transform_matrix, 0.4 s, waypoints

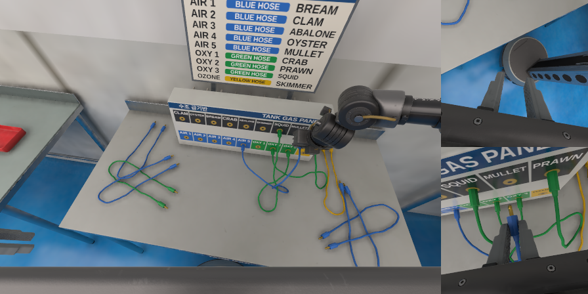R 546 -285 212, 44 1 -90, -11 -99 -6, 14. L 222 491 236, 9 -54 -84, -75 -60 30, 30. Base. Head 0 54. Camera 123 0 790, 58 0 -81, 0 -100 0
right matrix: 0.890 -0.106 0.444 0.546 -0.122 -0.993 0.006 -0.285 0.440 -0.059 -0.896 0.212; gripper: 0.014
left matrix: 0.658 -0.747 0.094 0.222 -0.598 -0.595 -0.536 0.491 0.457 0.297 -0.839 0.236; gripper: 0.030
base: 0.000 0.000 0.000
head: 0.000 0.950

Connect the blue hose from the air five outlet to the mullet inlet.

right matrix: 0.881 -0.162 0.445 0.564 -0.165 -0.986 -0.034 -0.285 0.444 -0.043 -0.895 0.200; gripper: 0.000
left matrix: 0.658 -0.747 0.094 0.222 -0.598 -0.595 -0.537 0.491 0.457 0.297 -0.838 0.236
head: -0.002 0.952
